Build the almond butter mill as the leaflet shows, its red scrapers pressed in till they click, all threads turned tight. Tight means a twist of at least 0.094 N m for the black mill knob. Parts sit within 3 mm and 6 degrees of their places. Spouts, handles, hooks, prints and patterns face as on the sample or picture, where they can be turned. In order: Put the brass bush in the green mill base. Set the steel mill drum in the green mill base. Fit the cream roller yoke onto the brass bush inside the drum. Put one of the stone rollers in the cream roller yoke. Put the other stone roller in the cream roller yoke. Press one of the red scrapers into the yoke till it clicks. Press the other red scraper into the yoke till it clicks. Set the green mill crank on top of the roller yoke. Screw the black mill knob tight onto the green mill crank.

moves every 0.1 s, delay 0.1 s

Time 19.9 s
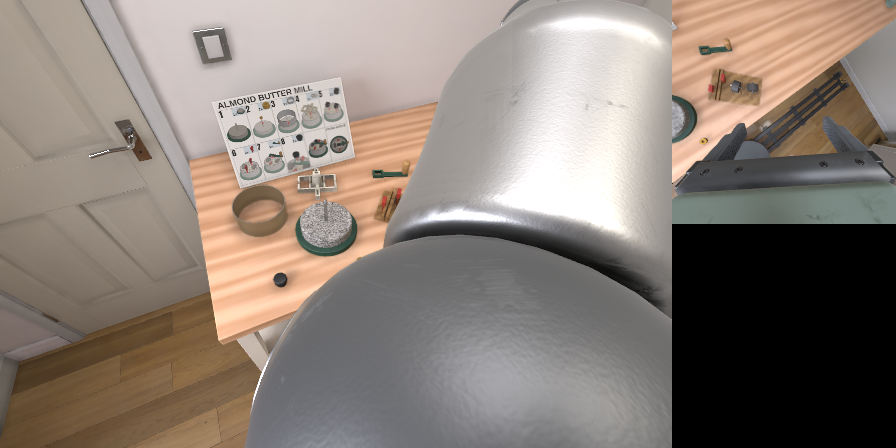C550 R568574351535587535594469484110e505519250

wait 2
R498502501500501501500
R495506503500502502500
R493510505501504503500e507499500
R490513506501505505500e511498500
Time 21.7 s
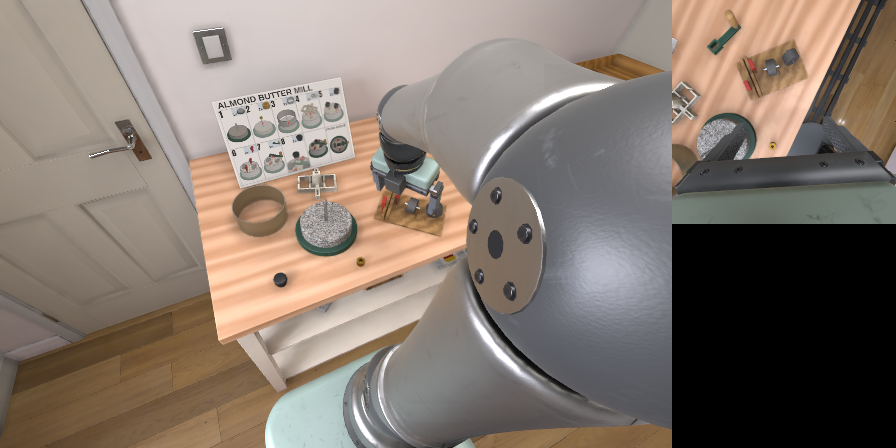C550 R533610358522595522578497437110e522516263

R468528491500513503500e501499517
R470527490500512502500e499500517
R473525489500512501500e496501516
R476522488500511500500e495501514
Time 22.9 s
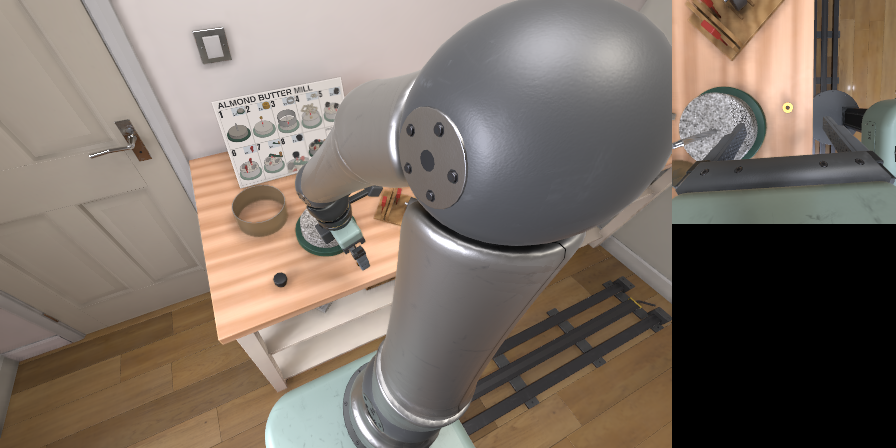C550 R506635346527595514546500411110e517516278

hold
R504508500500500501460
R507516501500501501460
R509520501499501500460
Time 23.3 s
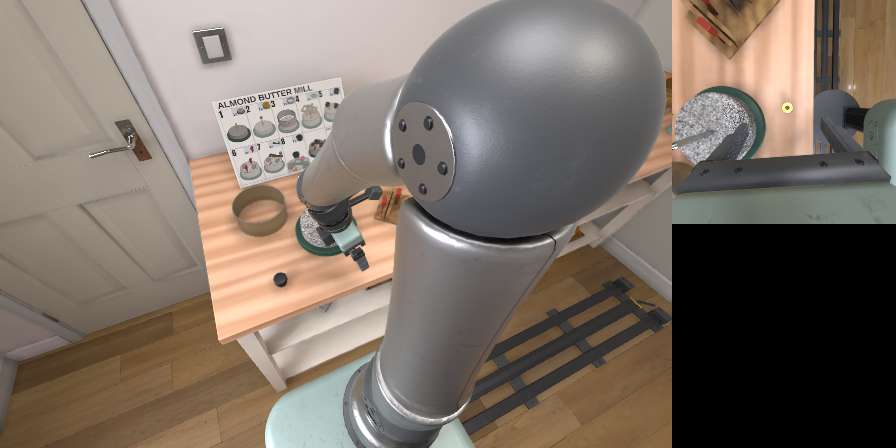C550 R507638346527595514545500411088e517516279

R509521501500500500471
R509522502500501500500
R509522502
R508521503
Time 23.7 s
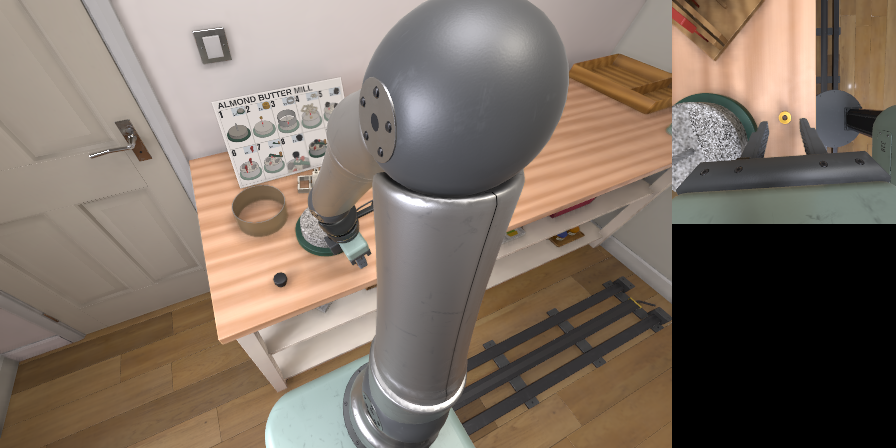C550 R512649347527595513544500410044e512518290

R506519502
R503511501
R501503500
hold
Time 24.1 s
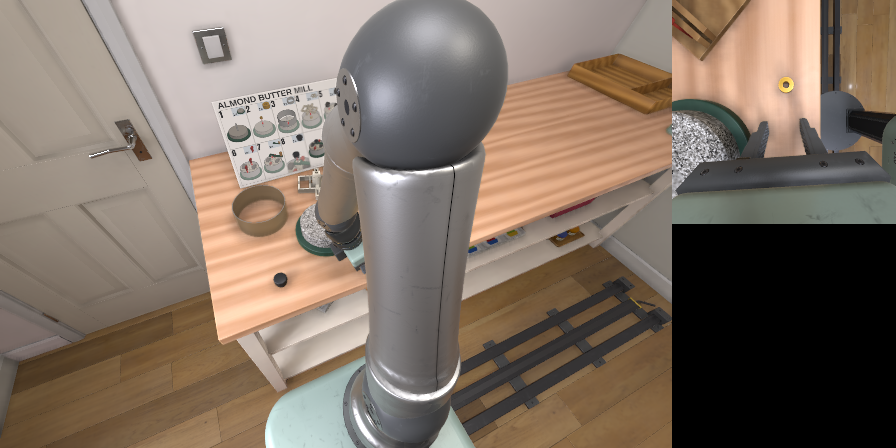C550 R513654347527595513544500410044e510520295

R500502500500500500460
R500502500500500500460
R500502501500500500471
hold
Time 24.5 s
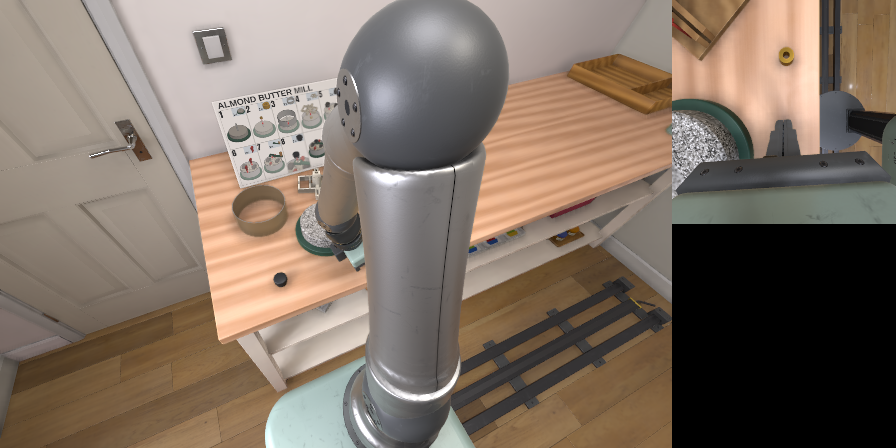C550 R513654347527595513544500410000e510520295

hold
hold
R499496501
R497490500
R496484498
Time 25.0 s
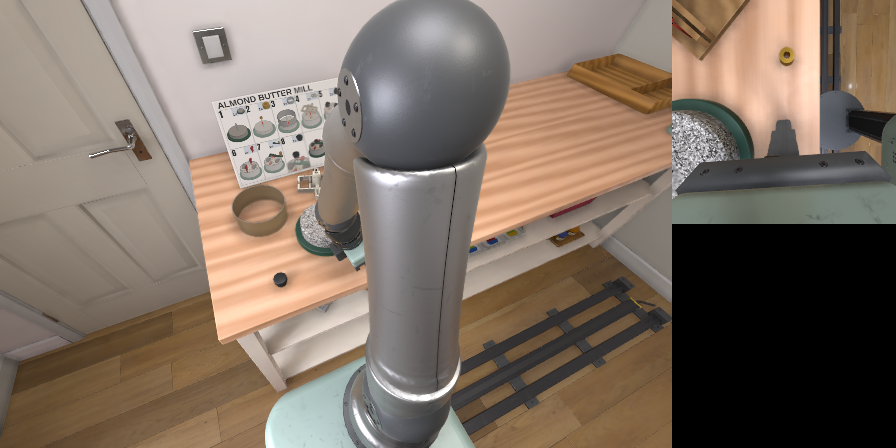C550 R513652347527596513544500410000e511519292

R495482497500500500540
R496485498500500500540
R497490499500500500531
R498495500
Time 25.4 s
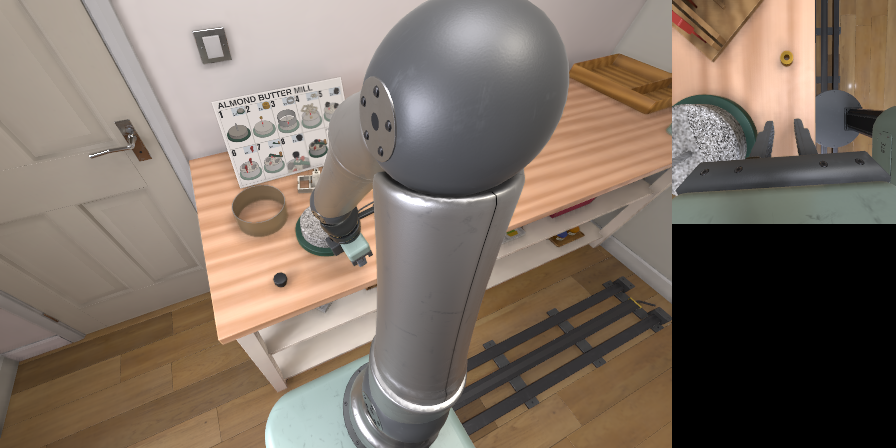C550 R511646346527595513544500410040e514518287

hold
hold
hold
R506500501500497500500
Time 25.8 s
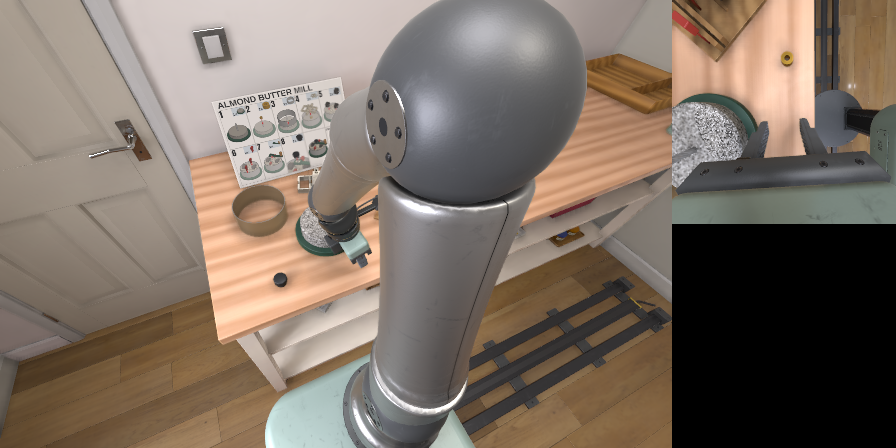C550 R511645346527595513544500410044e514518286

R513500502500493500500
R519499504500489500500
R524498506499486501500
R527495507499485501500
